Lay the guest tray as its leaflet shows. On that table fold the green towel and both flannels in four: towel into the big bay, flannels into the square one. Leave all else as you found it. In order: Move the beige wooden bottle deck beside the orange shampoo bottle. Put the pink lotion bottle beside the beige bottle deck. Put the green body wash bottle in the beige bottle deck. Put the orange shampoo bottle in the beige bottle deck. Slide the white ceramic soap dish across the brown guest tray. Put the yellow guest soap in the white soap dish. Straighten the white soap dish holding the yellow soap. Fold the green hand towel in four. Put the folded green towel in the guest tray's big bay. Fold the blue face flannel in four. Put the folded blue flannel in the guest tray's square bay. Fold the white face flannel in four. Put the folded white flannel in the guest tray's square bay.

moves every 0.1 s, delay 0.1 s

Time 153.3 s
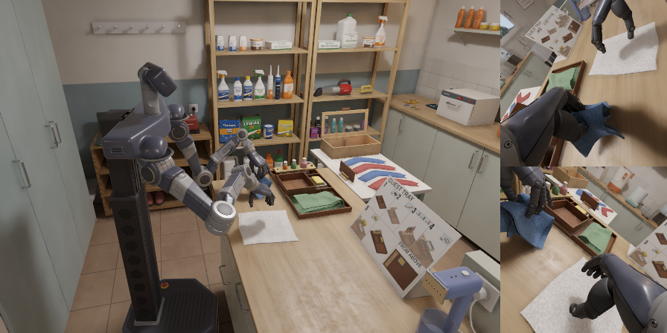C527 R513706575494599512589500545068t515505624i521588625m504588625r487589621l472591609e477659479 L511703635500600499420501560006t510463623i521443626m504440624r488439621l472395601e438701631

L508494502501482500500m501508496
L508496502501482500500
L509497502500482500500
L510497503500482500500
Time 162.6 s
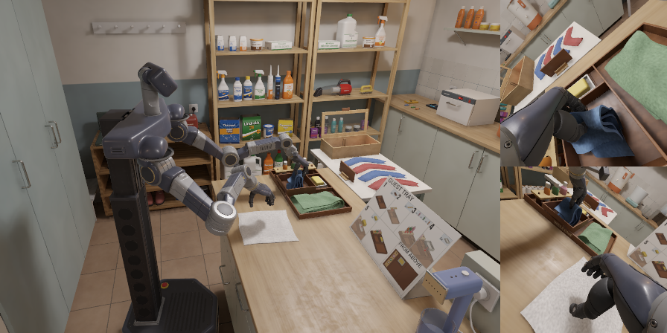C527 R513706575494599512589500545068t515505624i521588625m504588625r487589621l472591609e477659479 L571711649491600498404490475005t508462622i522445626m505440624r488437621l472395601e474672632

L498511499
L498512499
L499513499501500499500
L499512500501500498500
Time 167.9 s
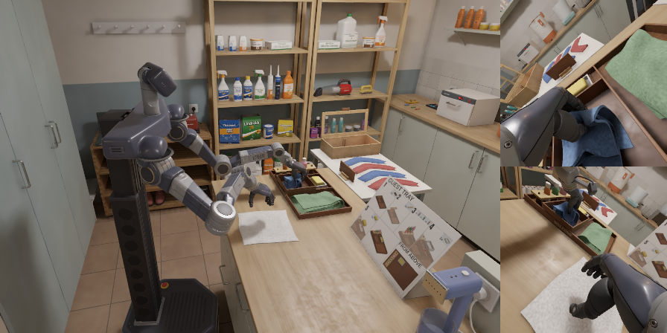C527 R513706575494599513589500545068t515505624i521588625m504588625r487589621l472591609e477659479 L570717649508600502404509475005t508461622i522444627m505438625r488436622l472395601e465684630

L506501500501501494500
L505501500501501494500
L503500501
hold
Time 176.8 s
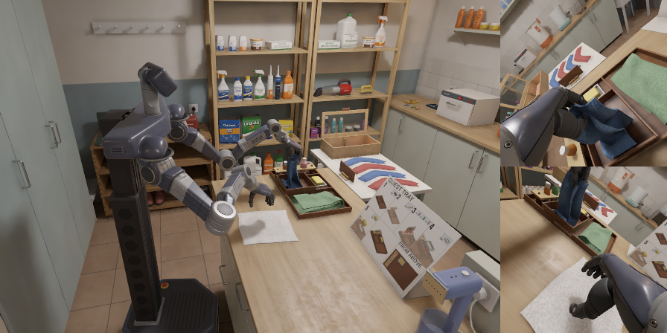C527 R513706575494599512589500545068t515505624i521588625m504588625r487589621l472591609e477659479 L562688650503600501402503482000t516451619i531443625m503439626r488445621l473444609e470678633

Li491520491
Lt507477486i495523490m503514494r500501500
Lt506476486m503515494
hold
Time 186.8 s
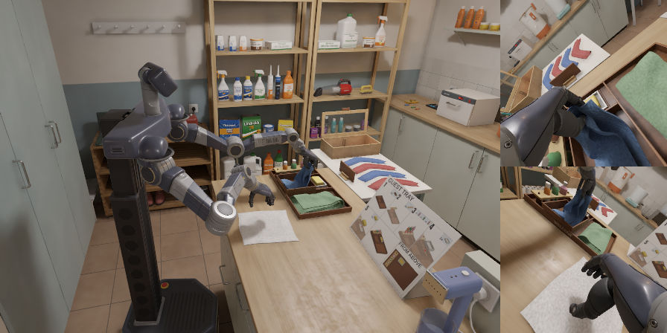C527 R514706575494599512589500545068t515505624i521588625m504588625r487589621l472591609e477659479 L583701651499600500403499475000t513449620i526441627m503437628r487448622l472448609e481660634

L509504501501500495500
L504502501501500497500
hold
L498499500
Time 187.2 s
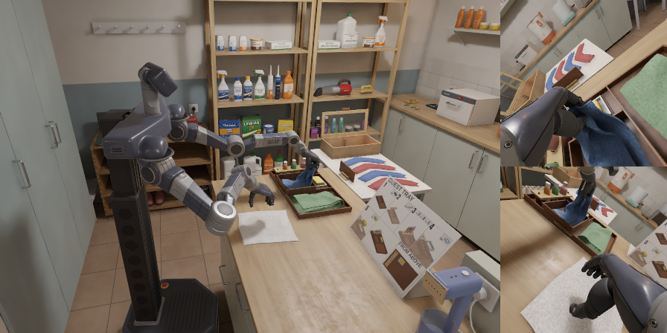C527 R514706575494599512589500545068t515505624i521588625m504588625r487589621l472591609e477659479 L587703652505600502403505475000t513449620i526441627m503437628r487448622l472448609e481658634

Li493526488
hold
hold
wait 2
L497498499
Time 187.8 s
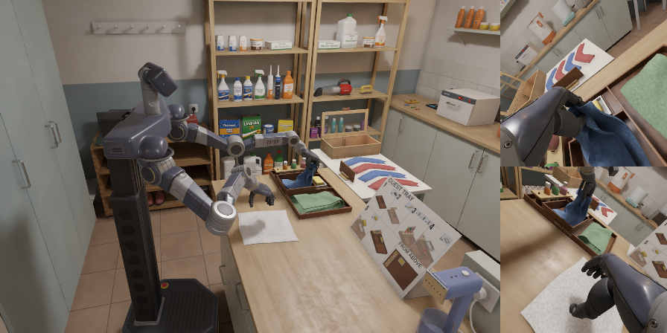C527 R513706575494599512589500545068t515505624i521588625m504588625r487589621l472591609e477659479 L587703652505600502403505475000t513449620i526441627m503437628r487448622l472448609e481658634

hold
L497499500
hold
hold
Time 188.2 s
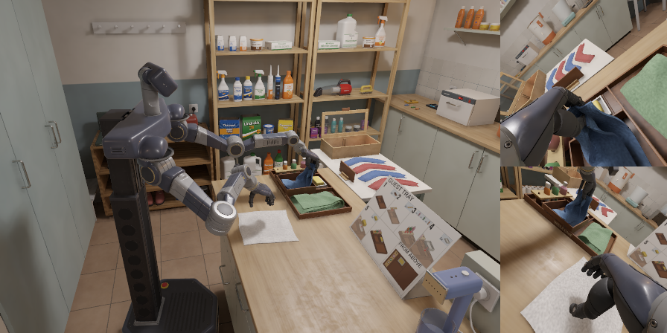C527 R513706575494599512589500545068t515505624i521588625m504588625r487589621l472591609e477659479 L587703652505600502403505475000t513449620i526441627m503437628r487448622l472448609e481659634

L503499501500500498500
L507500502501500496500
L508500503501500495500
L508499503501500495500
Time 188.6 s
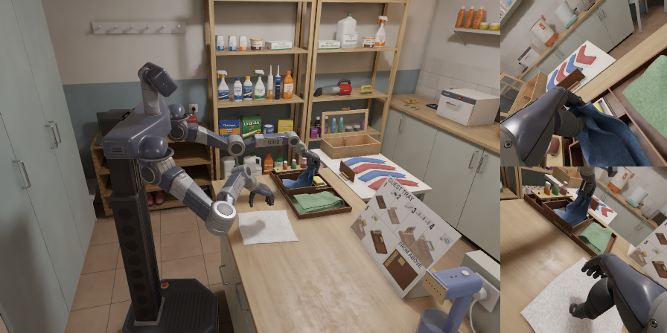C527 R513706575494599512589500545068t515505624i521588625m504588625r487589621l472591609e477659479 L589703653508600502404509475000t513449620i526441627m503437628r487448622l472448609e482658634

L504499502
hold
hold
hold
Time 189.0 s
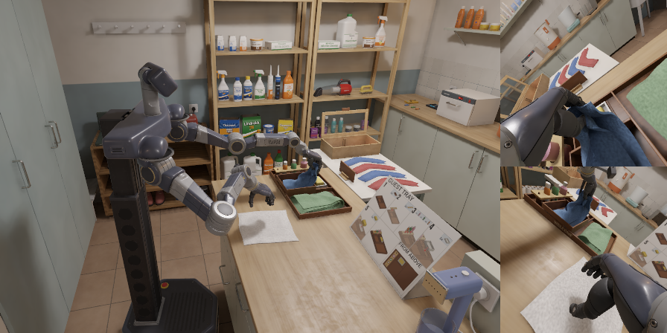C527 R513706575494599512589500545068t515505624i521588625m504588625r487589621l472591609e477659479 L592703654512599503404512475000t513449620i526441627m503437628r487448622l472448609e483655634

hold
hold
hold
L491497497501500499500
L483494495501500497500
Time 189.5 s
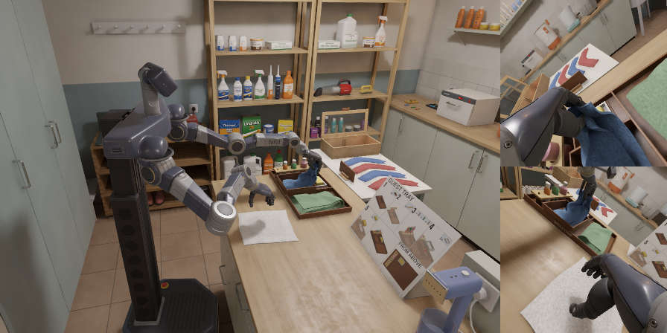C527 R513706575494599512589500545068t515505624i521588625m504588625r487589621l472591609e477659479 L591703654512599503404512475000t513449620i526441627m503437628r487448622l472448609e483655634

L478495494501500497500
L476496493501500496500
L475498492501500495500
L474501493501500494500
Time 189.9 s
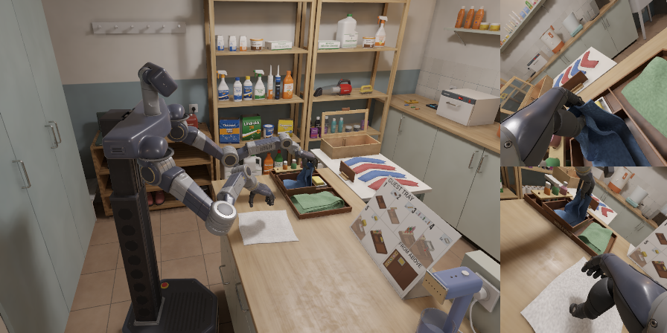C527 R513706575494599512589500545068t515505624i521588625m504588625r487589621l472591609e477659479 L582702651518598505405518475000t513449619i526441627m503437628r487448622l472448609e474673633

L475504494501500494500
L476506494502500494500
L477508494502500494500
L478510494501500495500
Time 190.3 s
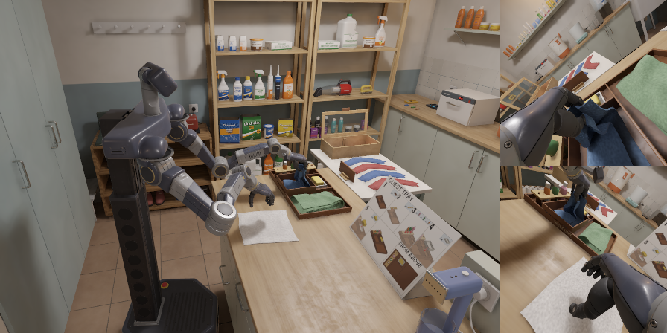C527 R513706575494599512589500545068t515505624i521588625m504588625r487589621l472591609e477659479 L572704648527596507407528476000t513449619i526440627m503437628r487448622l472448609e462687630

L480512495501500496500
L482513495501500496500
L483514495501500497500
L486514496501500498500
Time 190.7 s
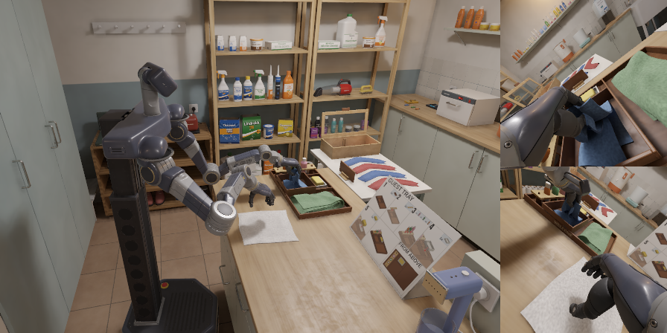C527 R513706575494599512589500545068t515505624i521588625m504588625r487589621l472591609e477659479 L564710646533594509409535476000t513449619i526440627m503437628r487448622l472448609e450696628

L489514497
L491514498
L493511499
hold
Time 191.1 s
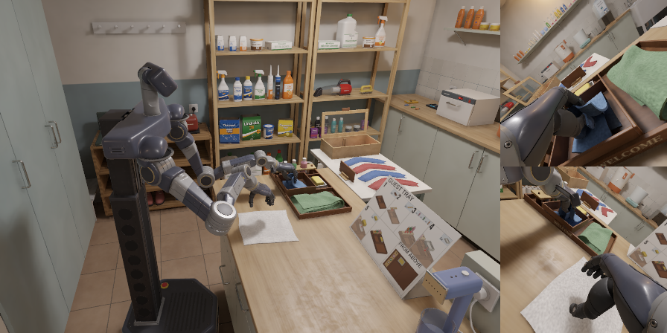C527 R513706575494599513589500545068t515505624i521588625m504588625r487589621l472591609e477659479 L560716645534593510410536477000t513449619i526440627m503437628r487448622l472448609e444699626

hold
hold
hold
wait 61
L502499500
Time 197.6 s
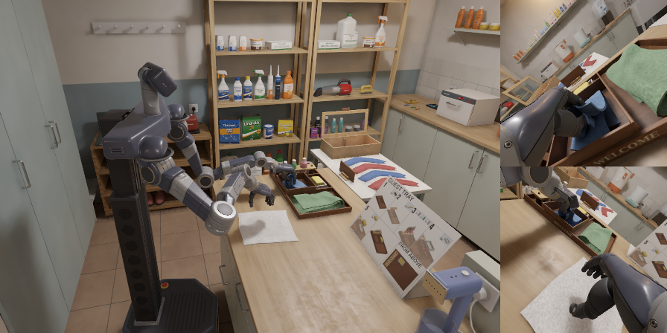C527 R513706575494599513589500545068t515505624i521588625m504588625r487589621l472591609e477659479 L559716645534593510410536477000t513449619i526440627m503437628r487448622l472448609e443700626

L505498500499500501500
L507497501499500502500
L507498501499500502500
L504498500t505486492i494518492m501512493r500496500l499495501
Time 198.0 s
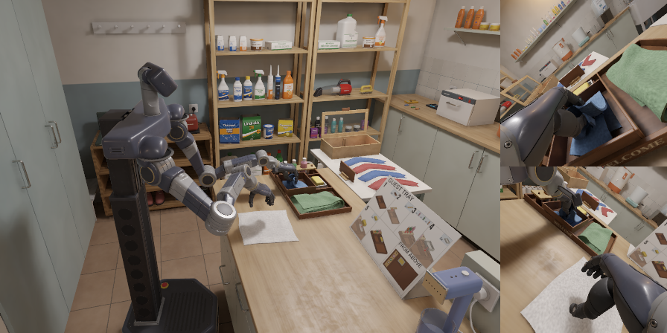C527 R513706575494599513589500545068t515505624i521588625m504588625r487589621l472591609e477659479 L562716645532594509409533476000t513449619i526440627m503437628r487448622l472448609e446698627

Lt503510502i496502497m501500496r500488500l499486501
Lt502528505i496489499m501491497r500484500l500482500
Lt504532506i498487499m502491498r500483499l501483499
Lt505530504i496487500m502492499r500490499
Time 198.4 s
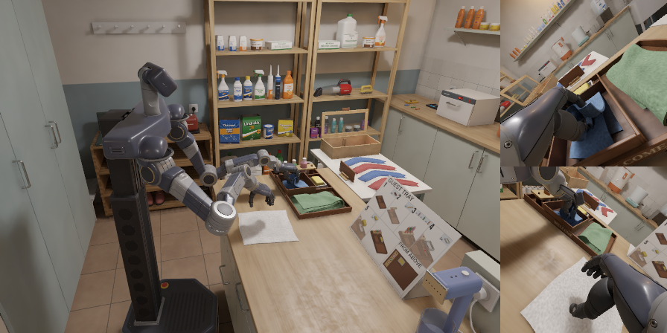C527 R513706575494599513589500545068t515505624i521588625m504588625r487589621l472591609e477659479 L562716645532594508409533476016t513464622i523434626m503432625r487435622l472433610e447698627

Lt501513501i497491499m501495499r500494500
Lt499502500m501498499r500498500l500498500
Lt499496500
Lt499493499i499497500m501499500r500502500l500501500
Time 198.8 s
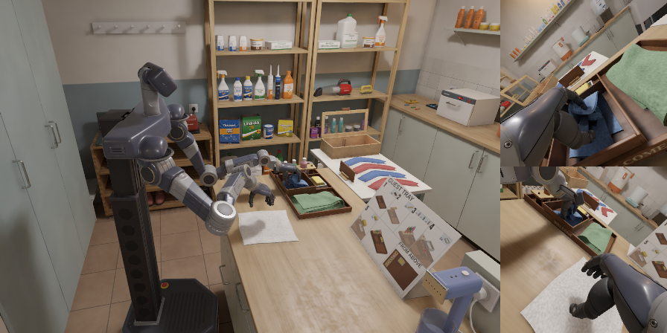C527 R513706575494599512589500545068t515505624i521588625m504588625r487589621l472591609e477659479 L562716645532594508409533476043t515482625i521425625m503423624r487427622l472426609e447698627

Lt501485497i500505500m501503500
Lt502475493i500512498m501506499
Lt503471490i499516497m501509499
Lt502482494r500502500l500502500
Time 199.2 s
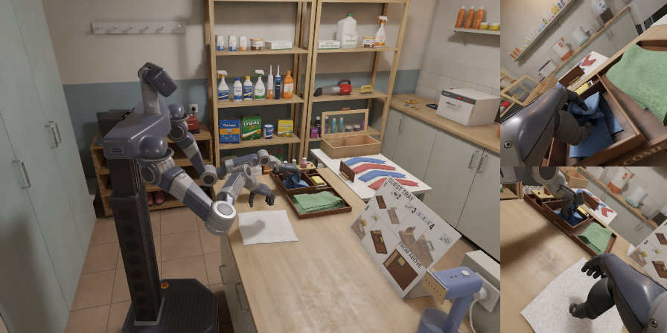C527 R513706575494599512589500545068t515505624i521588625m504588625r487589621l472591609e477659479 L562716645532594508409533476020t516464621i522430624m504427624r487429622l472427609e447698627

Lt500494499i499507499r500503500l500504500
Lt499504503i499502500m501503500r500504500l500505500
Lt499507504i499500501r500504500l500504500
Lt499507503m501502501r500503500l500503500
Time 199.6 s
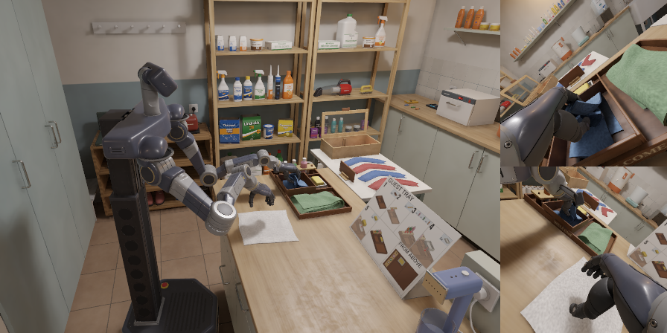C527 R513706575494599512589500545068t515505624i521588625m504588625r487589621l472591609e477659479 L562716645532594508409533476010t517458620i521436624m504430624r487433622l472431609e447698627

Lt499506502i500498501r500503500l500503500
L500500500t499505501
Lr500502500
Lt500503501
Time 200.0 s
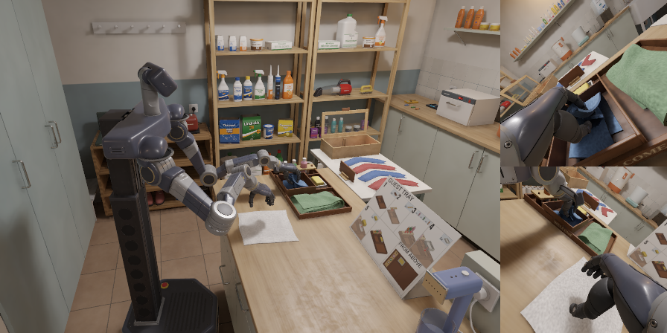C527 R513706575494599513589500545068t515505624i521588625m504588625r487589621l472591609e477659479 L563716645532594508409533476018t516466623i521436624m504430625r487436622l472434609e447698627

Li500498501
Lt500502501
Li500498501
Ll500501500
L496499500499500504500
L491497498498500510500r500501500
L488496497497500513500
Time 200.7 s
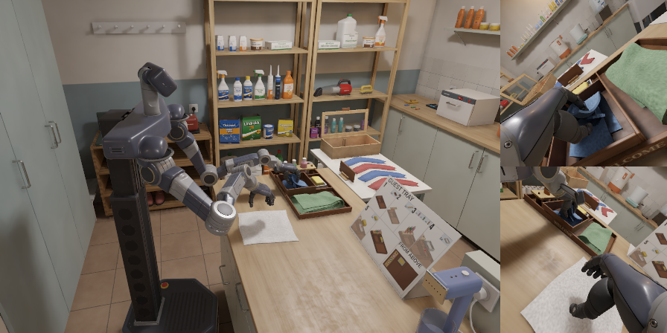C527 R513706575494599512589500545068t515505624i521588625m504588625r487589621l472591609e477659479 L561716645528596507407528476021t515469624i521435625m504429626r487437622l472435609e448697627

L487496496496500514500
L486494496496500513500
L485492495497500511500
L485491496498500510500
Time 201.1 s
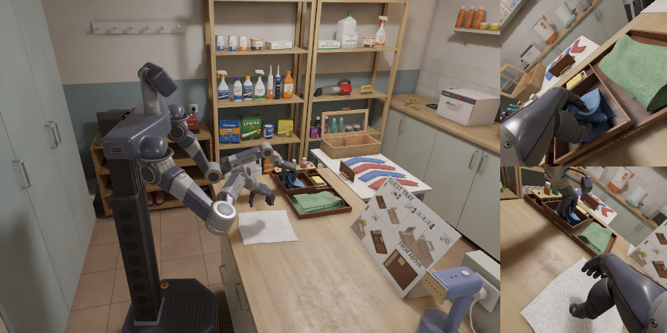C527 R514706575494599512589500545068t515505624i521588625m504588625r487589621l472591609e477659479 L555714643508600502404508475021t515469624i521435625m504429626r487438622l472435609e453694628

L486490496498500510500
L487485496t500502500i500497500r500499500l500499500
L487478495500500499500t500506500i500494500m500499499r500494500l500494500
L487473495501500495500t500510500i500492500m500497499r500489500l500490500
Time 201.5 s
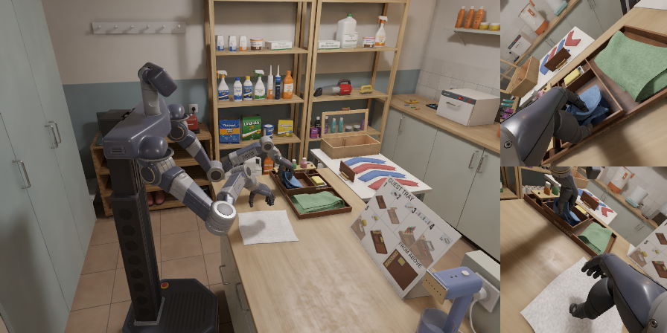C527 R514706575494599512589500545068t515505624i521588625m504588625r487589621l472591609e477659479 L549708641498600500403498475022t515470624i521435625m504429626r487437622l472435609e456692628

L488471495502500493500t500515500i499487500m500492499r500488500l500485500
L491477496502500494500i499487500m500493499r500488500l500489500
L496489498i499488500m500495500l500493500
Li500491500
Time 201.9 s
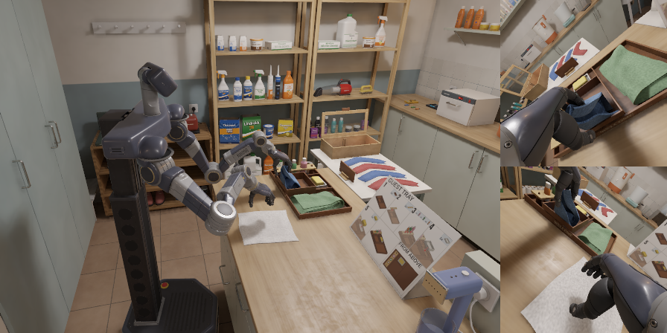C527 R513706575494599513589500545068t515505624i521588625m504588625r487589621l472591609e477659479 L545698640507600502404507475048t515484624i521423625m504418625r487423622l472420609e453694627

hold
L499500500m501503499
Lm501504499
Li499498501m501505500
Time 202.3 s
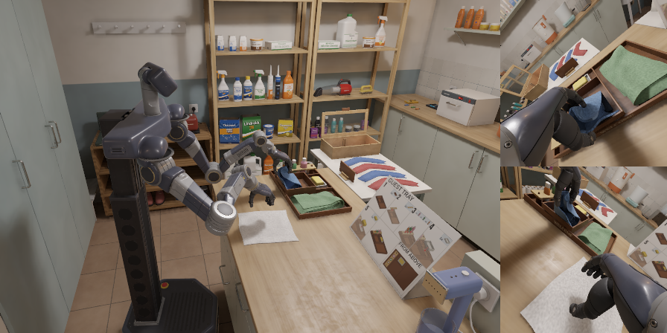C527 R514706575494599512589500545068t515505624i521588625m504588625r487589621l472591609e477659479 L545698640506600502403507475053t515486624i521418625m504417625r487420622l472418609e453694627

Li499499501m501505500
Lm501505500
Li499501500
Li500502500
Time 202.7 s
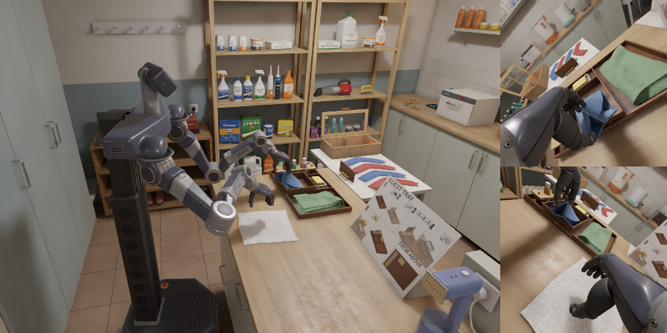C527 R513706575494599512589500545068t515505624i521588625m504588625r487589621l472591609e477659479 L545698640506600502403507475051t515486624i521417626m504421625r487420622l472418609e453694627

hold
Li500502500
Lm500499500
Li500502499
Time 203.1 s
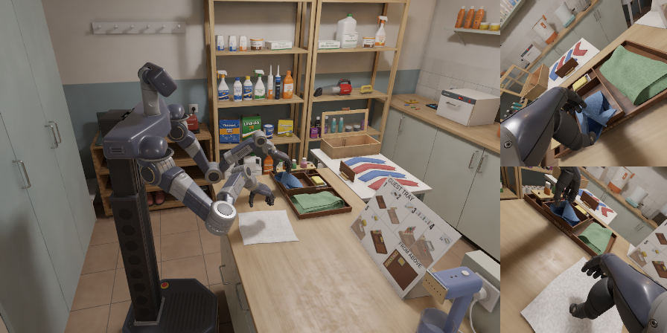C527 R513706575494599512589500545068t515505624i521588625m504588625r487589621l472591609e477659479 L545698640506600502403507475050t515486624i521419626m504423625r487420622l472418609e453694627

hold
Li500503499m500498500
hold
Li499502500m500497500
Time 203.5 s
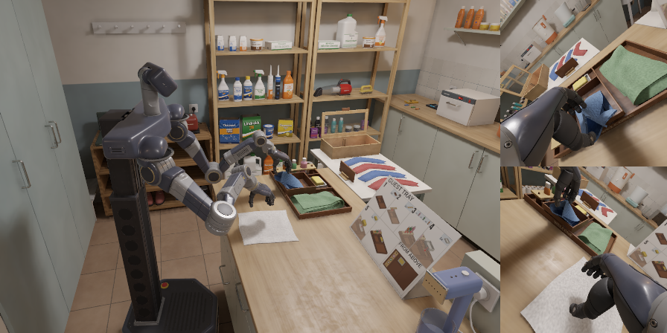C527 R513706575494599512589500545068t515505624i521588625m504588625r487589621l472591609e477659479 L545698640506600502403507475049t515486624i521420625m504422625r487420622l472418609e453694627

hold
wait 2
L502501503t500507500i500493500m500491500r500493500l500493500
L506503507499500501500t500504500i500495500m500493500r500495500l500496500
L507505508499500503500t500512500i500486500m500484500r500488500l501494499
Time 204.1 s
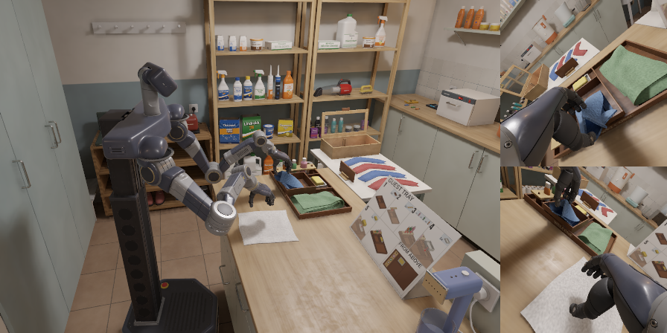C527 R513706575494599513589500545068t515505624i521588625m504588625r487589621l472591609e477659479 L546698640506600502403507475052t515487624i521420625m504419625r487419622l472416610e454694628

L506507507t500503500i500493500m500493500r500497500l500498500
L503508505500500502500t500510500i500489500m500491500r500491500l500491497
L501509503499500502500t500504500i500498500m500499500r500496500l500495498
L500510502499500502500t500512500i500491500m500493500r500489500l500490495
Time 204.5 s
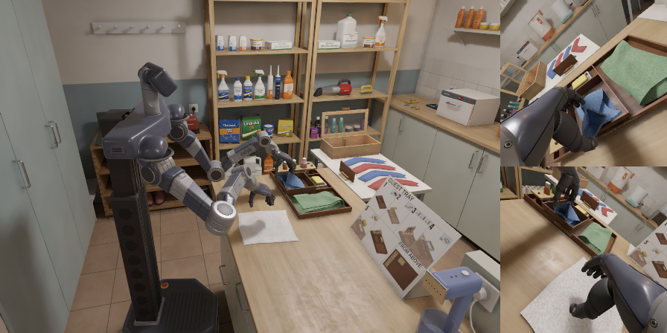C527 R514706575494599512589500545068t515505624i521588625m504588625r487589621l472591609e477659479 L549702643502600501403503475073t515495624i521408625m504406625r487410622l473409609e456692629

L499509502t500512499m500491500r500488500l499490495
L499505501r500491500
Li500496499r500495500
hold
